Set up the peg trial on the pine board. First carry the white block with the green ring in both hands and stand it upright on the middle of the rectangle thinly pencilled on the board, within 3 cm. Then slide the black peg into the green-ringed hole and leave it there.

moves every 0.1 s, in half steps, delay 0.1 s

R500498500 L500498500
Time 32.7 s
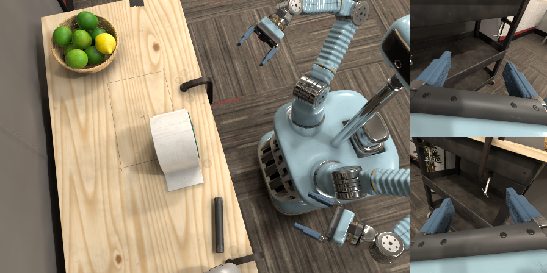C569 R532752421438511422425463555094e639777487 L563753289414521547549503587094e678753306

R500494500 L500494500
R500482500e500484500 L500482500e500484500
R500466500e500468500 L500468500e500468500
R500454500e500456500 L500454500e500456500
R500444500e498450496 L500444500e498454501
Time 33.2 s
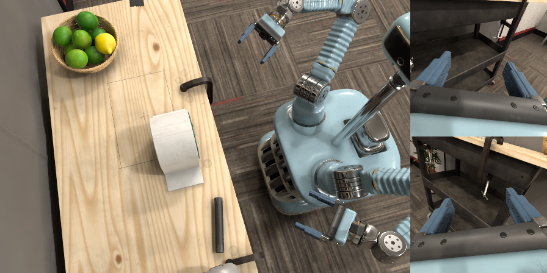C569 R532746421438511422425463555094e639771487 L563748289414521547549503587094e678748306

R501446497e499452498 L500446500e498454501
R501450497e499454498 L499450498e500454500
R500454500e500456500 L499454498e500456500
R501452502e500456500 L500452500e500456500
R500456500e500458500 L502456499e502458499
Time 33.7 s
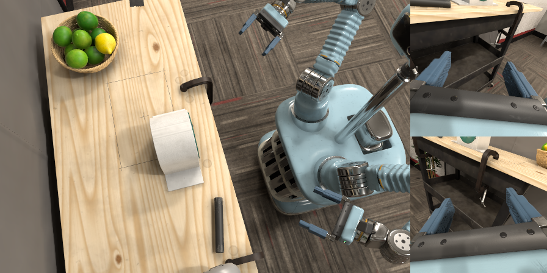C569 R532734421438511422425463555094e639759486 L563735289414521547549503587094e678737306

R500454500e500456500 L502454499e502458499
R500456500e500458500 L500456500e500456500
R500458500e501458502 L500458500e500456500
R500468500e502464504 L500468500e502458499
R500480500e502476504 L500480500e502472499
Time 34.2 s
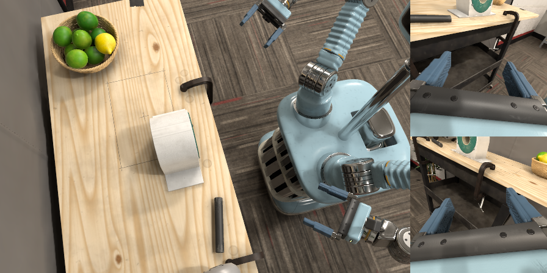C569 R532724421438511422425463555094e639749487 L563725289414521547549503587094e678726306

hold
hold
hold
hold
hold
R474488464495506498460 L467484518492492511478
